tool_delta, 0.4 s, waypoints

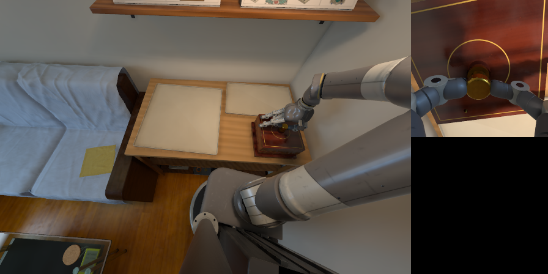R 416 626 376, 0 100 0, -96 0 29, 25, tips 0 -26 157, 30 120 161, 0 22 159, -30 116 164. Base. Camera 788, 0 89 45, 100 0 0

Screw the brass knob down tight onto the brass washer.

R498499499500500598484t500514494i500487508m500479489r500493505 B500500500
